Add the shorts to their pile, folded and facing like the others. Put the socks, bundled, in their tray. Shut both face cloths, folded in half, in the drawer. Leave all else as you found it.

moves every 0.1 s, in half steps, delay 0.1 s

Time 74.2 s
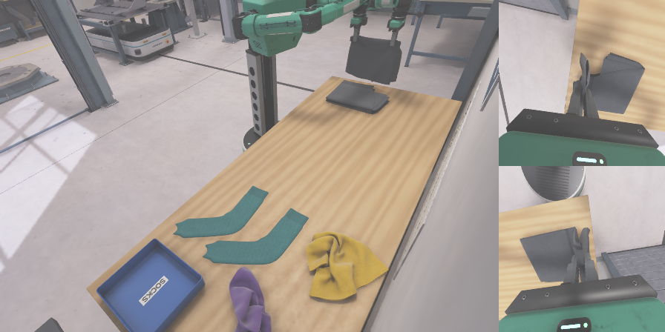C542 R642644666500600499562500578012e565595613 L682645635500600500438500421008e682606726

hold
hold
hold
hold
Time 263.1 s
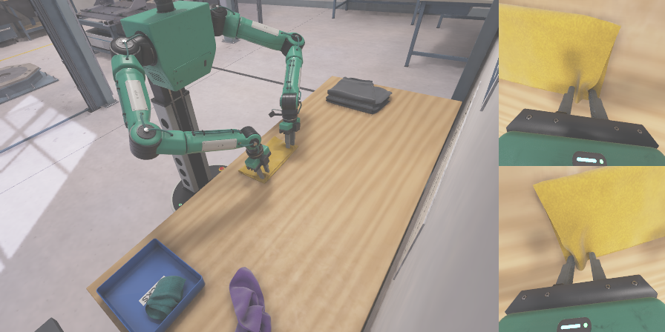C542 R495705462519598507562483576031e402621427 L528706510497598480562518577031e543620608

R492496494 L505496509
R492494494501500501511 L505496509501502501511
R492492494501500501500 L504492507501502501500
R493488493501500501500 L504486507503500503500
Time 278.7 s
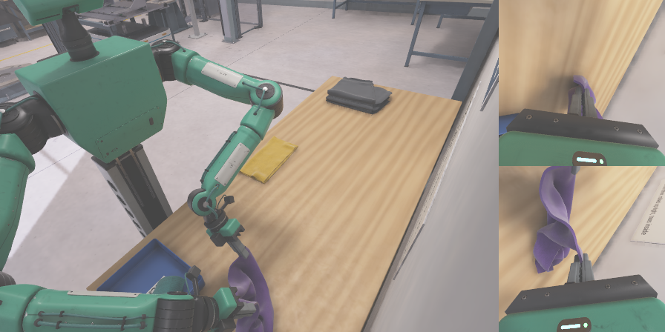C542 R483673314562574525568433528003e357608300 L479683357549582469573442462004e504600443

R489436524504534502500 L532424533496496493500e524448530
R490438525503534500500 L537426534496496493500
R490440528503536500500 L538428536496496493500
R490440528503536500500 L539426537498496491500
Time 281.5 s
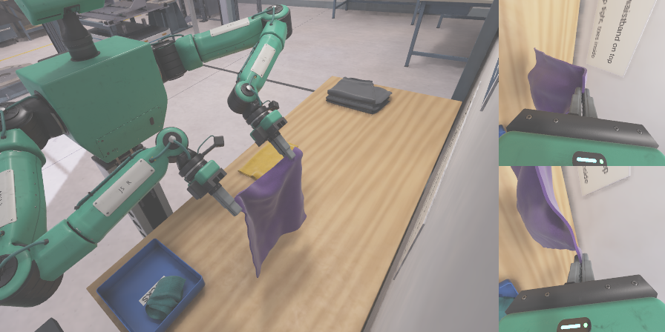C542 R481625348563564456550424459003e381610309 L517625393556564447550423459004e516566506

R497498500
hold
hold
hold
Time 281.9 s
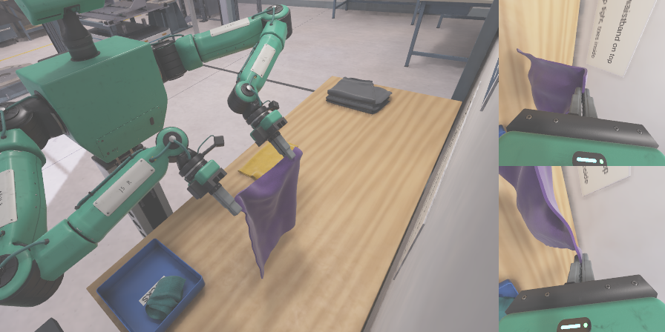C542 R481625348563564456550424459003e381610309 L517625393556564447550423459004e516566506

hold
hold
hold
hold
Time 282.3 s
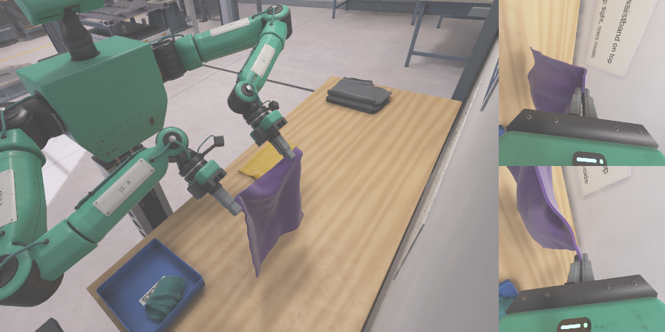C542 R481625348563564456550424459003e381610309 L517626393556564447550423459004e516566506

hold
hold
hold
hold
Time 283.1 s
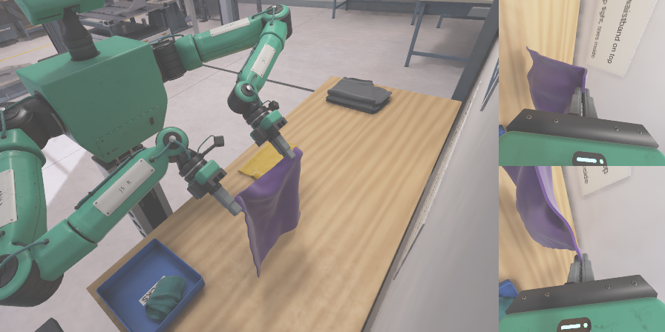C542 R481625348563564456550424459003e381610309 L517625393556564447550423459004e516566506

hold
hold
hold
hold
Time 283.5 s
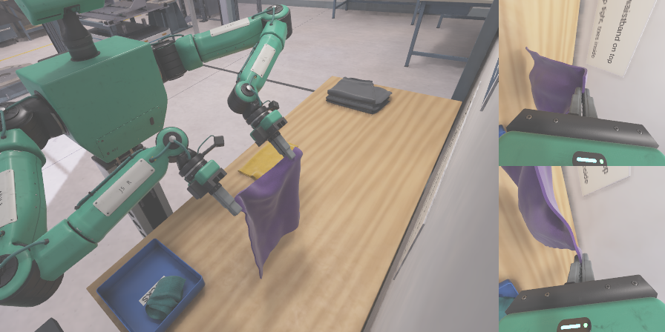C542 R481625348563564456550424459003e381610309 L517625393556564447550423459004e516566506

hold
hold
hold
hold
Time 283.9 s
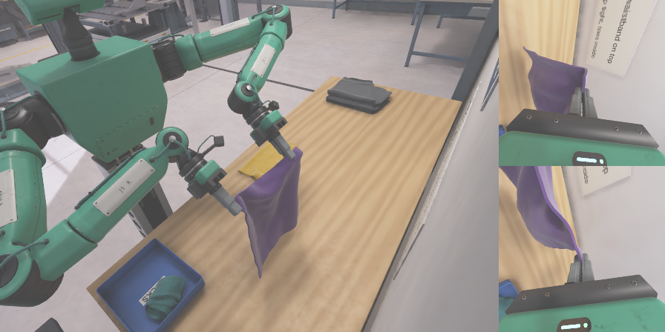C542 R481625348563564456550424459003e381610309 L517625393556564447550423459004e516566506

hold
hold
hold
hold
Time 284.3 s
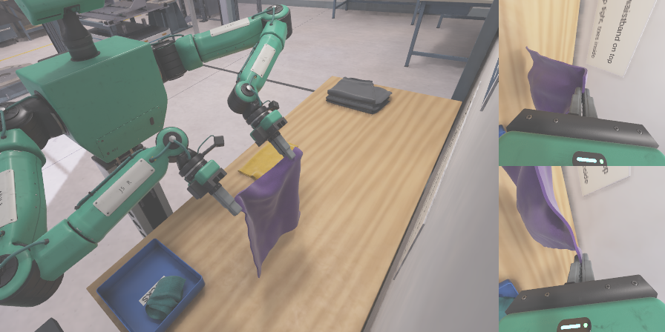C542 R481625348563564456550424459003e381610309 L517626393556564447550423459004e516566506

hold
hold
hold
hold
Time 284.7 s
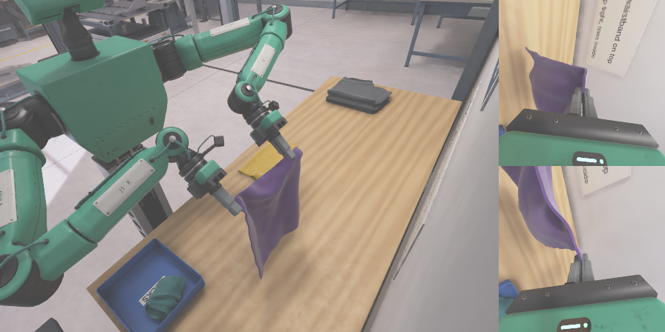C542 R481625348563564456550424459003e381610309 L517625393556564447550423459004e516566506

hold
hold
hold
hold
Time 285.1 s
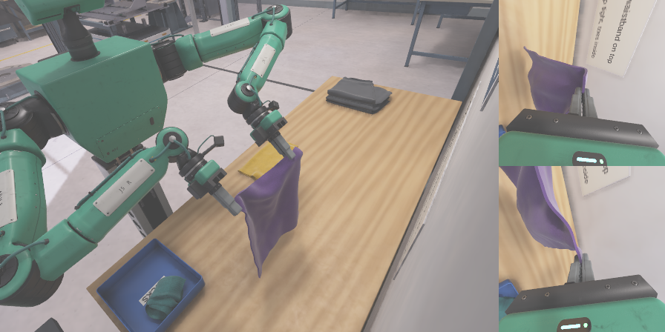C542 R481625348563564456550424459003e381610309 L517625393556564447550423459004e516566506

hold
R485528508503500503500e494542511 L491528514503500503500
R474556516507502507500e486582523 L483556529507500507500
R469564520507502507500e480594532 L479564533508500509500
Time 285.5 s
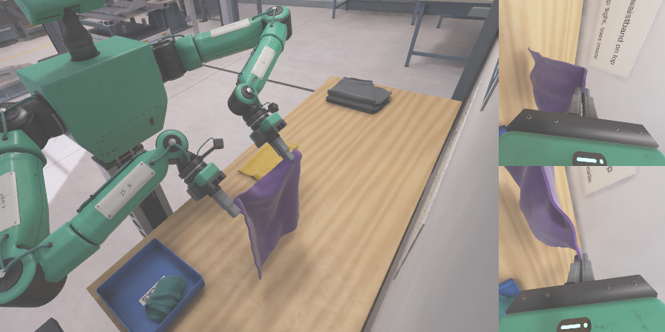C542 R478631350561567458552426457003e380618311 L515632396554567449552426458004e516569508

R469560520507500507500e478588536 L477560531507500507500
R468554521505500506500e477586537 L475554528505500506500
R468548521504500504500e477570534 L473548524504500504500
R469544523504500504500e479556530 L471544524504500504500
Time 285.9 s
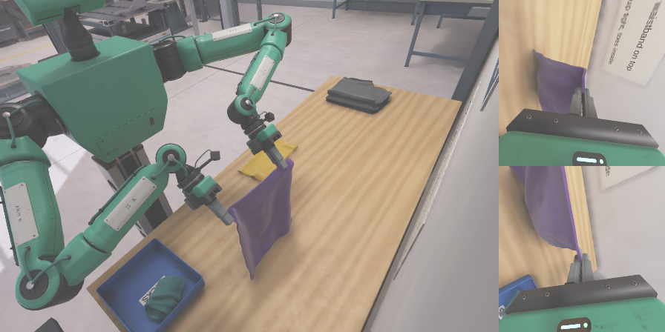C542 R472644355557572461556431454003e375636319 L510644402551572452555430455004e517574509

R469542523503502506500e479552530 L471542524504500504500
R469542523503502506500e477544526 L471540524504500504500
R471540524504500504500e475542526 L469542523504500504500
R469542523504500504500e473546530 L469540523504500504500
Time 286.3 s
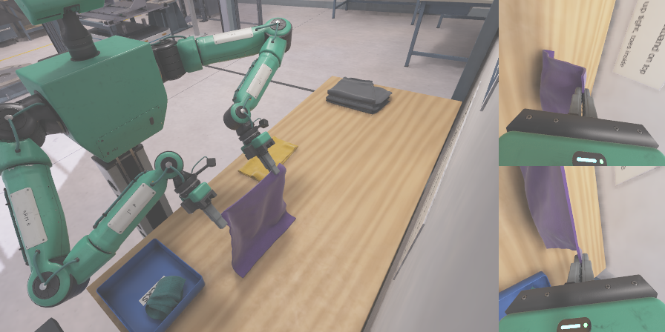C542 R465653360554575462558434452003e369647325 L504654407548575454558434453004e517579510

R471538521503500503500e476538524 L471538521504500504500
R482522513501500501500 L482522513
R493506504 L493506504
R497500500501500501500
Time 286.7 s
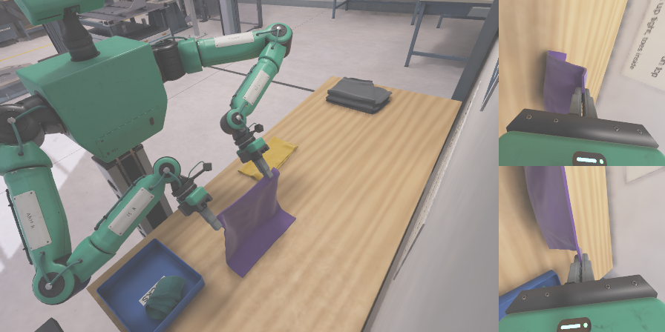C542 R462659363553576463559435452003e366652328 L500659410547576455559436452004e517582510

hold
hold
hold
hold
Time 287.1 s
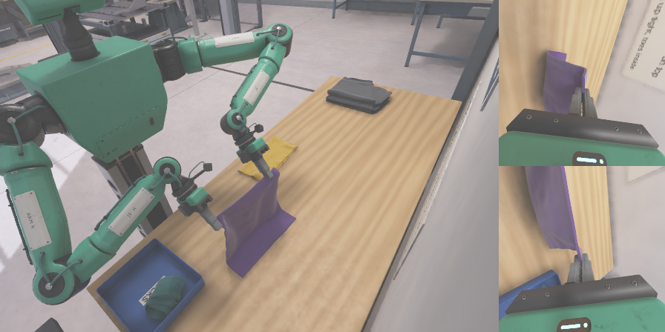C542 R462659363553577464560436451003e366652328 L500659410547576455559436452004e517582509

R496498498 L499498499
L497498497
R496498498
hold
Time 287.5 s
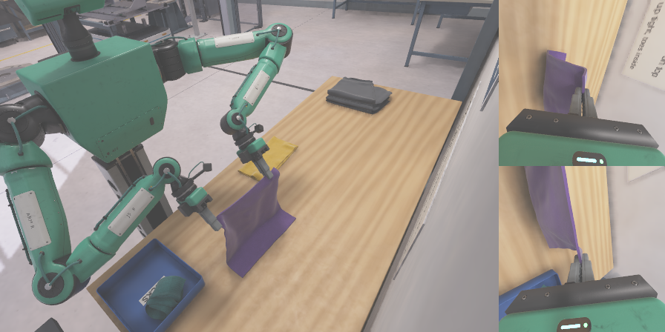C542 R462659362553577464560436451003e366652328 L500659410547576455559436452004e517582509

hold
hold
B498500500
B490500500
B475500500
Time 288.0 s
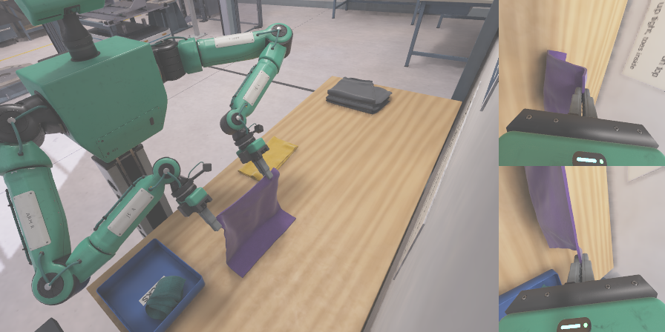C542 R461659363553577464560436451003e364652329 L500660410546577456559436451004e516582510

B461500500
B451500500
B445500500
B444500500
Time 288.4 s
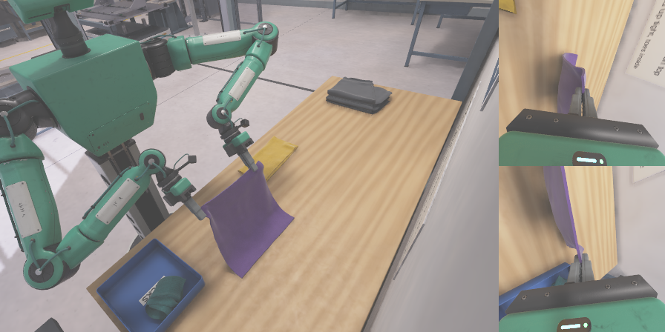C542 R441658379553577464559436452003e349652342 L480659426547576455559435452004e500582523

B449500500
B458500501
B470500501
B485500500
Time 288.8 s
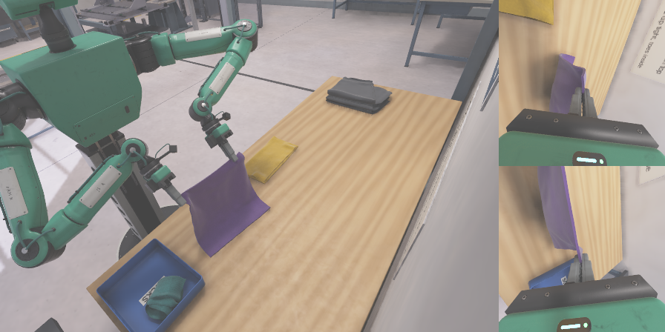C542 R430658389553576464560436452003e334652354 L468659437547576455559435452004e485582535

hold
hold
hold
hold
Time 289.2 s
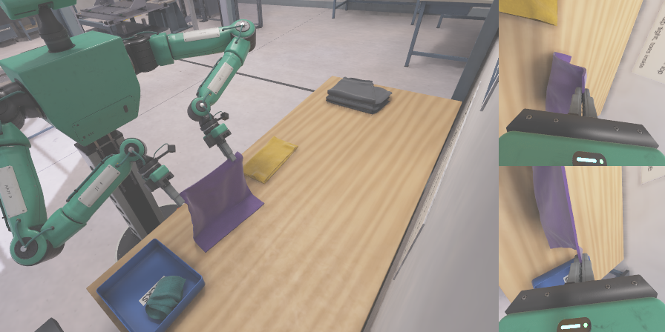C542 R430659388553577464560436451003e334652355 L469660436546577456560436451004e485582536

hold
hold
hold
hold
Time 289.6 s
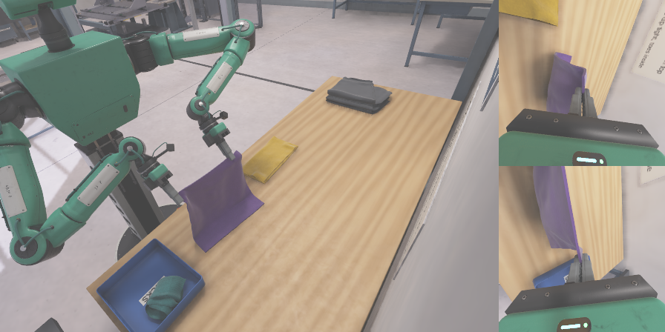C542 R429659389553577464560436452003e334652355 L468659437547576455559436452004e485582536

hold
hold
hold
hold
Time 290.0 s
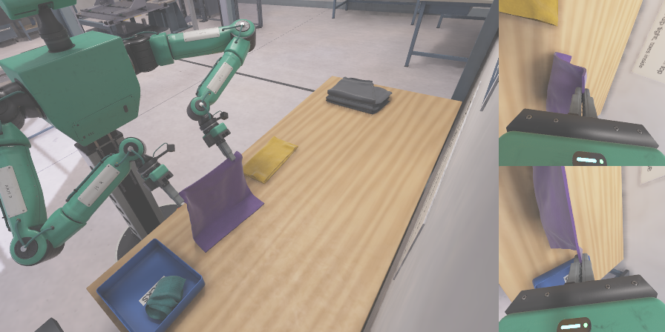C542 R429659389553577464560436452003e334652355 L468659437547576455559436452004e485582536

R484510512504500504500 L485510511504500504500
R472522523507500507500 L472522523507500507500
R468524527507500507500 L466524528508500509500
R465524527507500510500 L465524527508500509500
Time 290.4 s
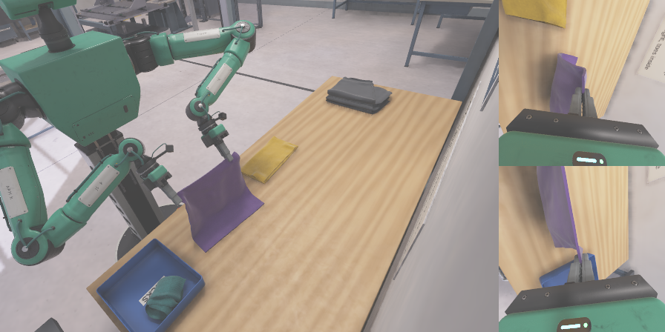C542 R425662393550580467562440449003e331654357 L464663441543580459562441449004e485583537

R468526524508500512500e491510508 L468526524508500509500
R470526524509502510500e490510507 L469526523508500512500
R471528521512502513500 L471528521511502515500
R473528521516500518500 L473528521516502518500
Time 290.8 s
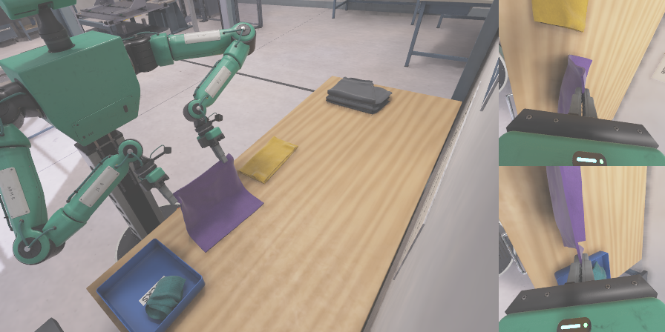C542 R418669398542586472567450445003e329657359 L457669446535586464567450445004e485585537

R475528520516500521500 L475528520517500519500
R475528517516500521500 L475528517516500521500e502492485
R477528516517500519500 L477528516516500521500
R478526517516500518500 L478526514516500518500
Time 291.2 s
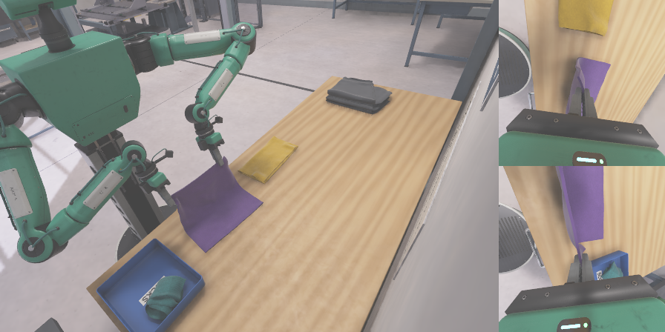C542 R413676403526595485574470439003e328660362 L452677450520595477574470440004e485584535

R485514511509500510500e498500504 L485516511509500510500
hold
hold
hold
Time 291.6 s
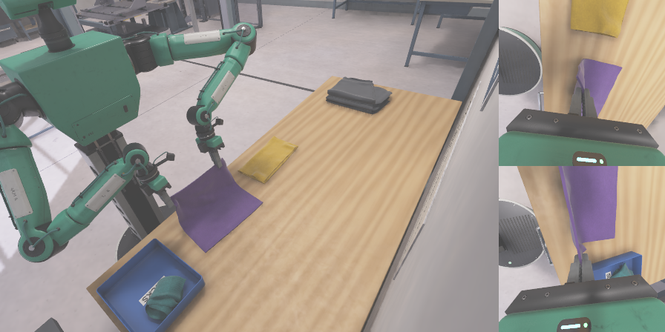C542 R412677404523596488574474438003e328661363 L451678451517596479575474439004e485584534

R499500501
hold
hold
hold
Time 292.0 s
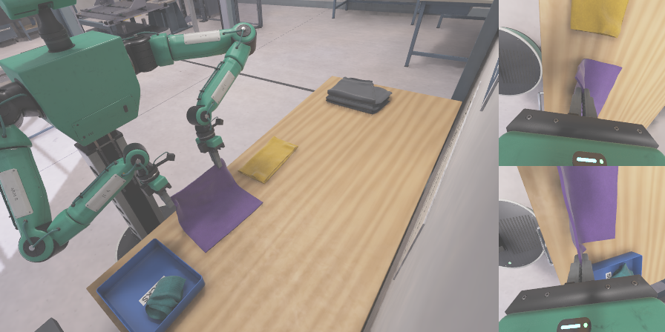C542 R412677404524596488574474439003e328661363 L451678451517596479574474439004e485584534

hold
R497498500
hold
R499498499503500503500 L501498499504500504500
R506500495509502510500 L513502491511502512500
R513502491516504518500 L525504483515504516500
R515504489517504519500 L529502479517504519500
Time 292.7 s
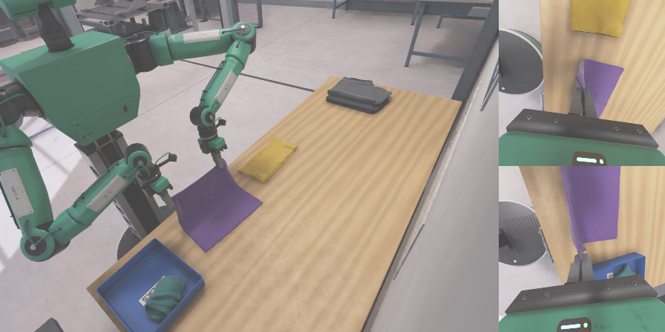C542 R413678403516599494575484436003e331661364 L454679449509599486575484436004e485582531

R516504491517504519500 L527502479517504519500
R515504489516504521500 L524502479517506519500
R516508488516504518500 L524506479516506518500
R518514484515504516500 L527512476515502516500
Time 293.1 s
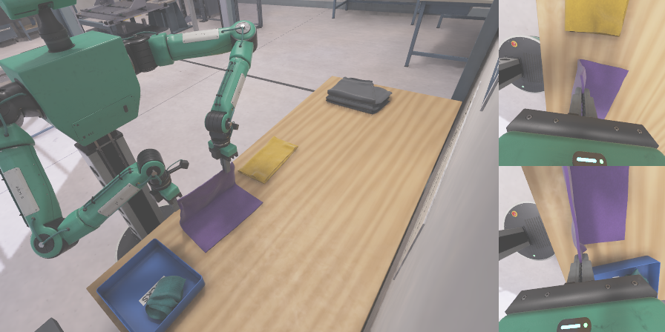C542 R418680400500600508574506433003e337660366 L461681444493600500573505432004e486581524

R519518480513502515500e524486494 L528518475513502515500
R524520479515502513500e525476480 L528522475513502515500
R524522476515502513500e527470476 L527524473515502513500
R522524477515502513500e528468477 L528522472515502513500
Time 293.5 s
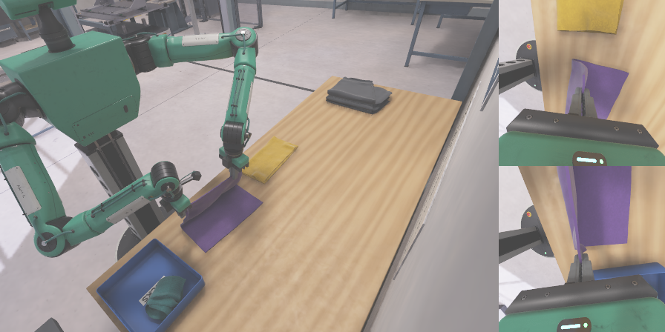C542 R423684396490598517572519433003e342656363 L467685438483598510571519433004e486585514

R522524477513502515500e529470484 L527522473513502515500
R522524477513502515500e531476493 L525524474512502513500
R522524480514502512500e533474492 L524526476512502513500
R521526481511502509500e531474493 L522528477512502511500
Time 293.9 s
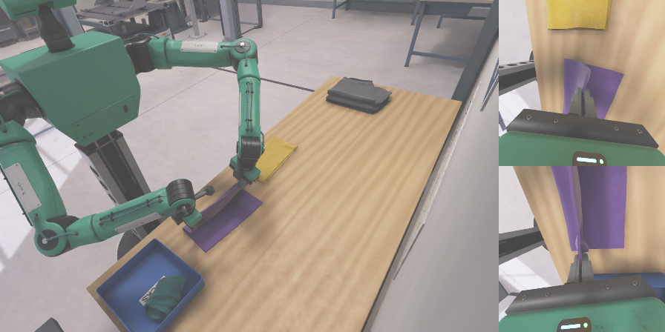C542 R429690390479594528568534435003e348650360 L474691432472594520567534434004e484592502

R521528478508502509500e532480503 L521528478511500509500
R519530480508500509500 L519530480508500509500
R518532481511500509500 L521532481508500509500
R519532483511500509500 L519532483510500508500
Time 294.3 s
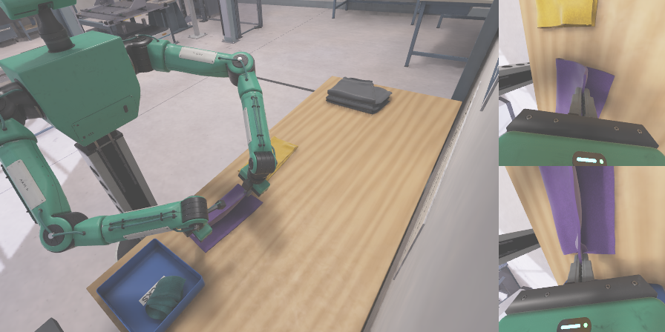C542 R433698386472590535564544437003e355647362 L479698427465590527564544437004e481600491

R518532481508500509500 L518532481510500508500
R518530481508500509500 L518532481510500508500
R515526484507500507500 L515526484507500507500
R507512493 L506512492504500504500
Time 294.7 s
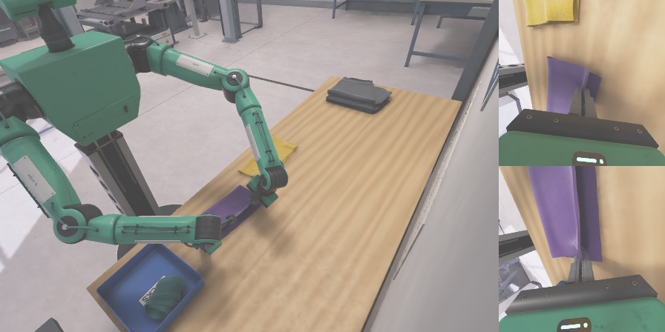C542 R438704381466585541561553441003e364643367 L483705423459585533561553440004e474610479

hold
hold
hold
hold
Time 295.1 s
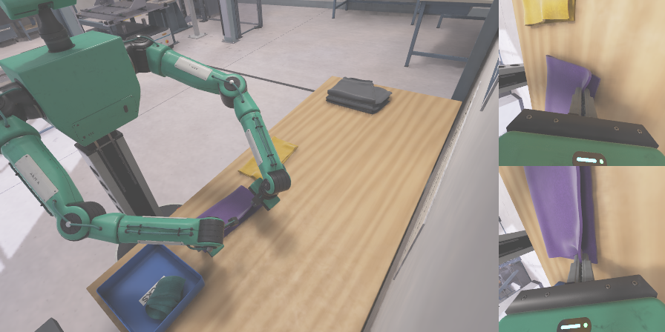C542 R438705382466585540561553440003e364643367 L483705423458585533560553441004e473610478

R499498499501500501500
hold
hold
R497498503
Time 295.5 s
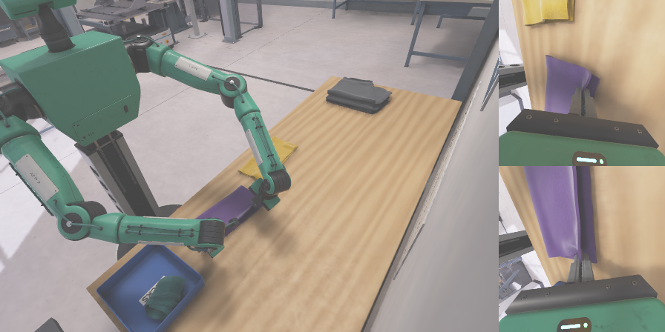C542 R438705381466585541560553441003e365643367 L483706423458585533561553441004e473610478

hold
R497498500500500500510 L499498501500500500505
R497496500500500500506 L499496501
R497494500500500500513 L497494500500500500509
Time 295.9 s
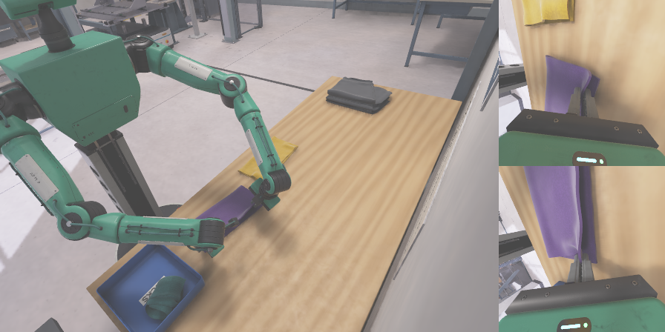C542 R438705381466585541560553441009e365643367 L483705423458585533560553441016e473611478

R497494500
R499494499500500500508 L499494501500500500508
R500492497 L500492500
R502488496499500499503 L501488499499500499503
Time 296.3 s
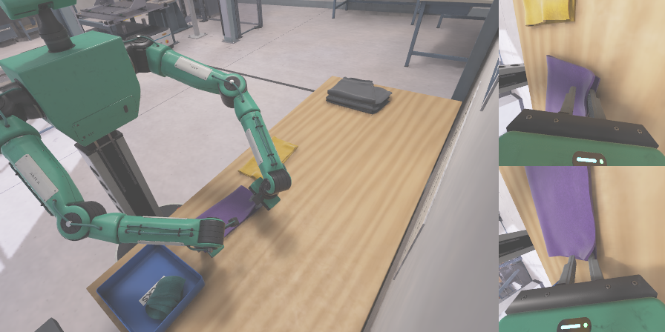C542 R438704381466585541560553441024e365643367 L484705423458584533560553441024e473610478

R506484492496500496500 L503484494496500496500e502486496
R509482486493500493503 L509480492493500493503
R511478485492500491500 L510476491492500491500
R512472486491500490500 L507472493491500490500
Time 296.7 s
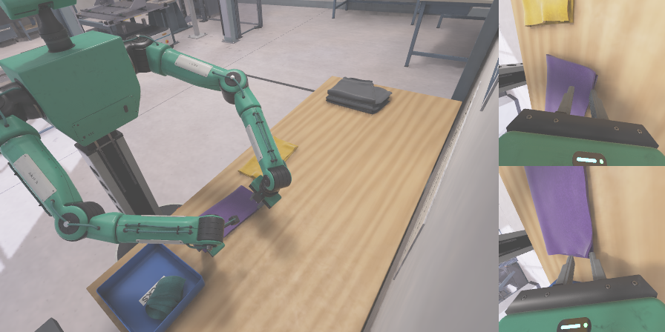C542 R441700378470588537563548439030e365641365 L486701421462588530563548439030e475606480

R509466489488500487500 L506466495488500487500
R506464492487500485500 L504464496485500487500
R503462494485500484500 L503460497484500485500
R504460496484500485500 L501458499484500482500e518454535
